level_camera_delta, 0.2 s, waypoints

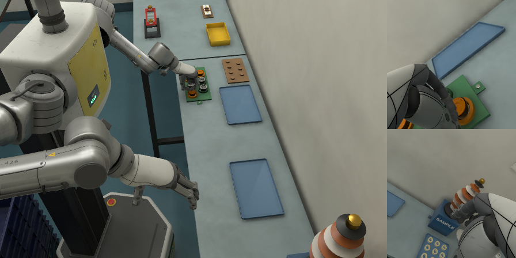R -84 678 466, 5 100 0, 100 -5 2, 104, tips 9 -10 133, 25 112 135, 7 113 135, -11 113 131. L -47 1087 1330, 6 100 0, -100 6 -8, 0, tips 19 -44 122, 20 -56 123, 7 -48 73, -11 -45 65. Base. Camera 1920, -2 71 70, 100 3 0

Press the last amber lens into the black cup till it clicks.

R500500500 L499503500500500500500t501494498i500505498m500500498r500500498 B500500500
